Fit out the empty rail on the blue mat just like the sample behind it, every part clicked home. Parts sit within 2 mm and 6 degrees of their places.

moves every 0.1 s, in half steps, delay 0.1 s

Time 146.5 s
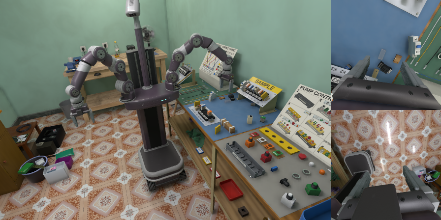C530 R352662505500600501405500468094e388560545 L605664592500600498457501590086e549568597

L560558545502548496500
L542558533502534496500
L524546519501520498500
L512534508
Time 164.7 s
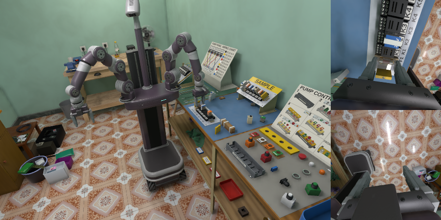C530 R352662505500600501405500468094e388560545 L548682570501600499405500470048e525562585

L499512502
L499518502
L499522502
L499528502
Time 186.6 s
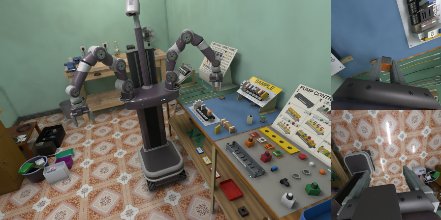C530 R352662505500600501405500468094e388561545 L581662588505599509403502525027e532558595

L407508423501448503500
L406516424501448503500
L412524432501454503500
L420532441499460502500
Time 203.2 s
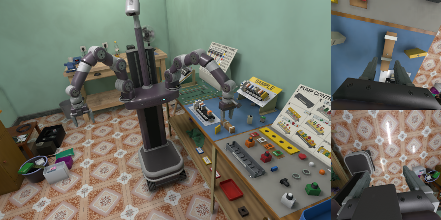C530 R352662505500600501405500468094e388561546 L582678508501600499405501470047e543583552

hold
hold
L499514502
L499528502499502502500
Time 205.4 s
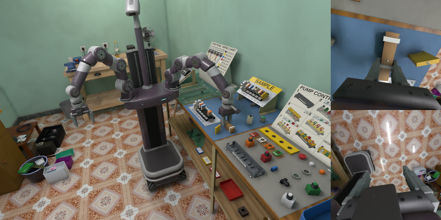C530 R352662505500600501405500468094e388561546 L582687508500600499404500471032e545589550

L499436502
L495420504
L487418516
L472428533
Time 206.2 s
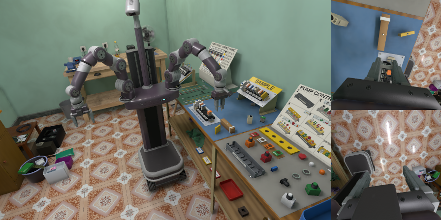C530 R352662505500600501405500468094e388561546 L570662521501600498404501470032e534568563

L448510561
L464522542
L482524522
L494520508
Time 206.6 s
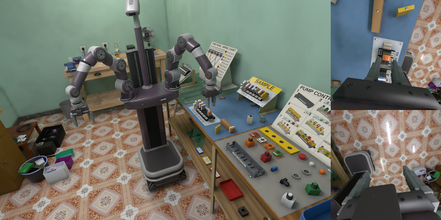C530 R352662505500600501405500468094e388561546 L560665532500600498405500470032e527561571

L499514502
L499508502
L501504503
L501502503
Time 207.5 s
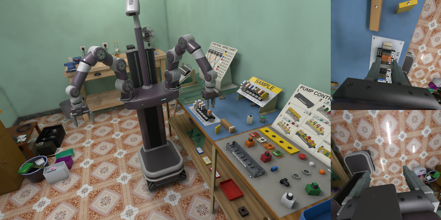C530 R352662505500600501405500468094e388561546 L560668532500600498405500470032e528563570

L499510502
L501514503
L501518503
L499520502
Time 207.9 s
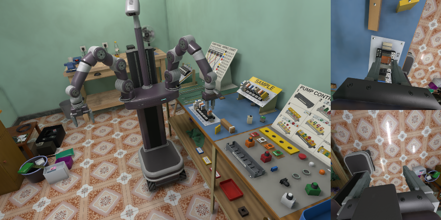C530 R352662505500600501405500468094e388561546 L560671532500600499405499470032e528564569

L499520502
L501520503
L501520503
L502520501
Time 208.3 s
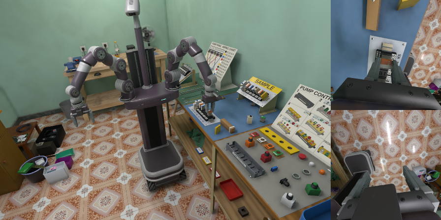C530 R352662505500600501405500468094e388561546 L560676532500600499405499470032e530566567

L500520500
L499520502
L502520501
L502520501
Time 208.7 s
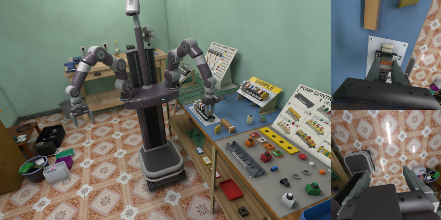C530 R352662505500600501405500468094e388561546 L560679532500600498405500470032e532568566

hold
hold
L499512502
L499506502
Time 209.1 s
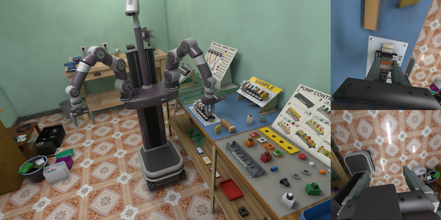C530 R351662505500600501405500468094e388561545 L560679532500600498405500470032e532568565

L499502502
L499498502
hold
hold
L499498502500500500511
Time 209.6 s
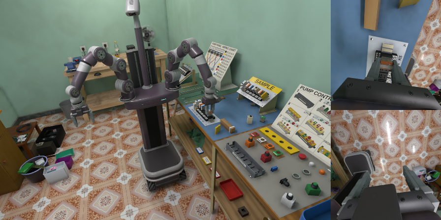C530 R352662505500600501405500468094e388561546 L560679532500600498405500469032e531568566

hold
hold
hold
L502488501
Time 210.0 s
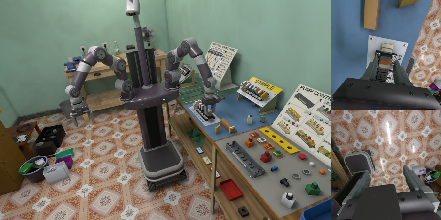C530 R352662505500600501405500468094e388561546 L560679532500600498405500469043e531568566

L502472501
L500454504
L497440510
L491440527
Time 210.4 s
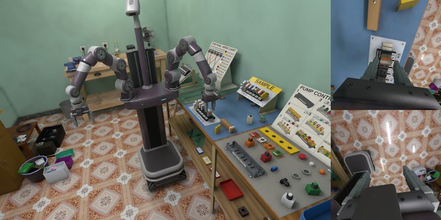C530 R352662505500600501405500468094e388561546 L560672533500600498405500469043e529565568

L483450554
L475466584502500501517
L468486605
L465506610
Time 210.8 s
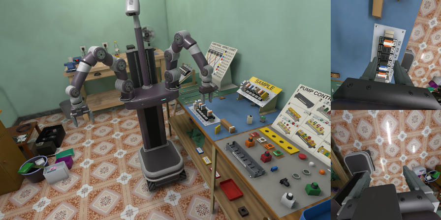C530 R352662505500600501405500468094e388561546 L556663546501600498405500469059e522557579

L466524604
L472538585504500502500
L481542558
L490538533
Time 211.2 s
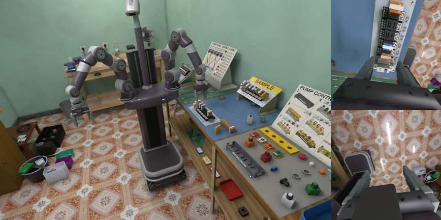C530 R352662505500600501405500468094e388561546 L549669565500600498405500469060e517555589

L495528518
L498518508
L500512504
L499508502
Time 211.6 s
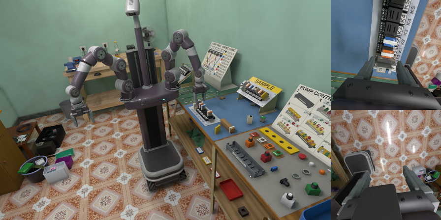C530 R352662505500600501405500468094e388561546 L548674569500600499405500469060e520557588

hold
hold
hold
L502514501
L504528500499500497500
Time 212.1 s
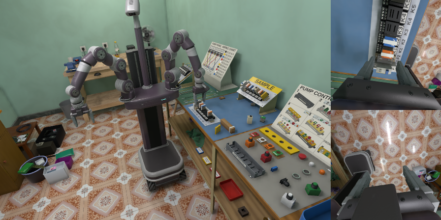C530 R352662505500600501405500468094e388561546 L548675569500600500405500469060e520557588

L504532500
L502528501
L499522502
L499514502
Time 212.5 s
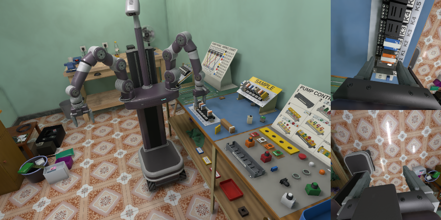C530 R352662505500600501405500468094e388561546 L549681569501600499405501469060e525561585

L500508500
L500504500
hold
L501500503
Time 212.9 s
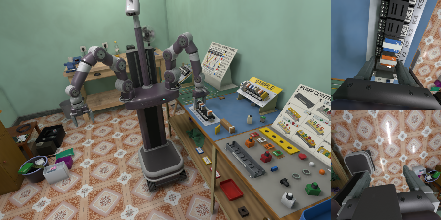C530 R352662505500600501405500468094e388561546 L549684569501600499405501469060e527562583

L501500503500500500460
L500500500500500500460
L500500500500502500460
L502500501500500500490
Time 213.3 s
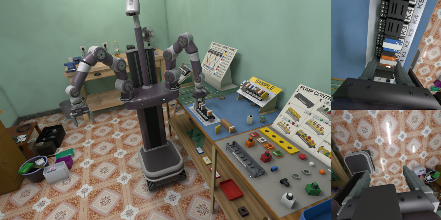C530 R352662505500600501405500468094e388561546 L549684569501600499405501470048e527562583

L502500501500500500490
L502500501500500500490
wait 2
L500504500
L500506500
L502510501
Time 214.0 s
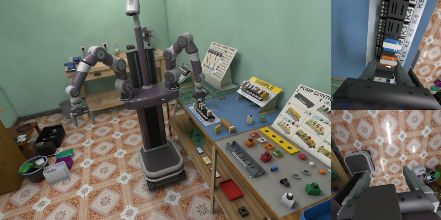C530 R352662505500600501405500468094e388561546 L549684569501600499405501470048e527562583

L502512501
L502516501
L502516501
hold
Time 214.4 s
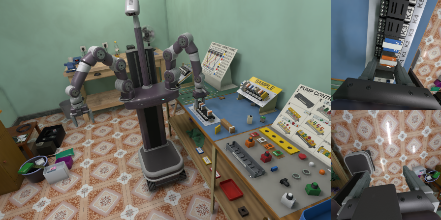C530 R351662505500600501405500468094e388561545 L549684569501600499405501470048e528562583

hold
L502510501
L502504501
L502500501
L502498501
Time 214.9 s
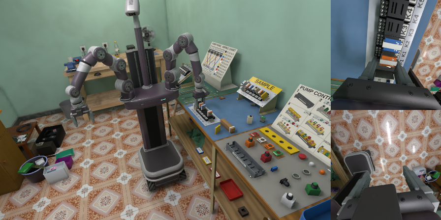C530 R352662505500600501405500468094e388561546 L549684569501600499405501470048e527562583

L502496501
hold
hold
L502496501500500500511
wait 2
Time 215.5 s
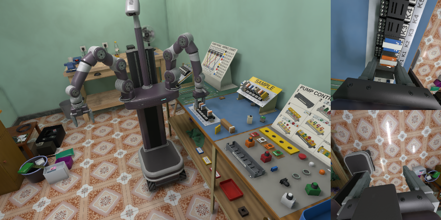C530 R352662505500600501405500468094e388561546 L549684569501600499405500470050e527562583

hold
L499492502
L499476502
L503456499
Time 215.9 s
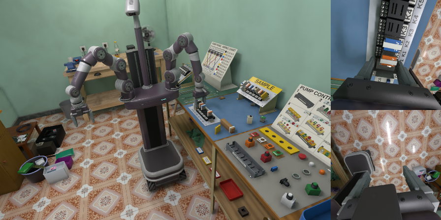C530 R352662505500600501405500468094e388561546 L549682569501600499405501470059e525561585

L505440498500496500500
L521436490500488500500
L540438480502478501500
L559452470502468501500
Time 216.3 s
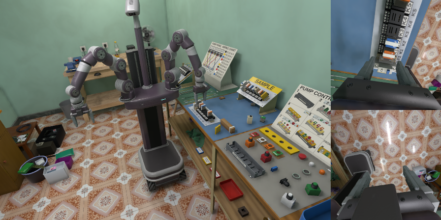C530 R352662505500600501405500468094e388561546 L550671568501600499406501466059e519556589

L573470463500462500500
L570492464499462502500
L552512473500470500500
L533520483500480500500
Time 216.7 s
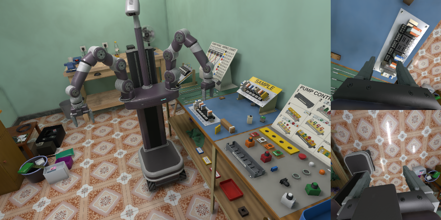C530 R352662505500600501405500468094e388561546 L564664561500600499417500444059e524557586

L515518492
L504510500
hold
L499500502
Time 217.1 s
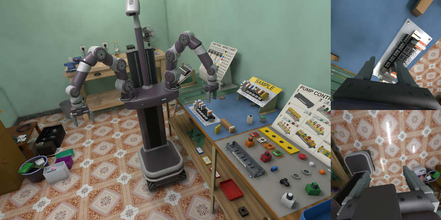C530 R352662505500600501405500468094e388561546 L568668558500600500423500436059e529559583

hold
hold
B503499500
B511496499
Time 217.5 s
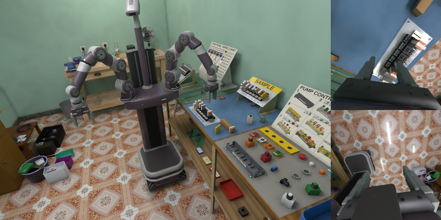C530 R352662505500600501405500468094e388561546 L568668558500600499423500437059e529559583

L501500498 B523491499
B534487499
B545483499
B553481498
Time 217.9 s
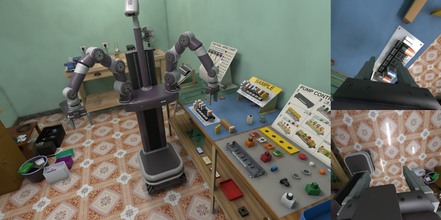C530 R351662494500600501405500469094e387561536 L568668546500600499423500437059e529559573

B558479498
B559478498
B559477498
B556478498
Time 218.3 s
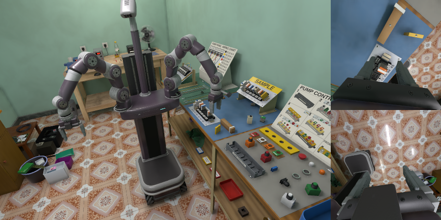C530 R349662464500600501405500469094e386561504 L566668515500600500422500437059e527559540

B551481498
B544484498
B534488499
B522492499
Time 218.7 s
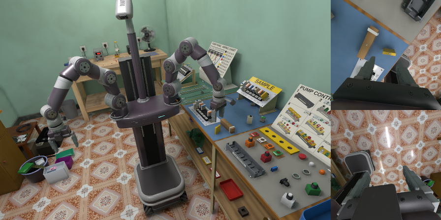C530 R347662443500600501405500470094e384561485 L565668494500600500422500438059e526559520

B509496500
hold
hold
hold
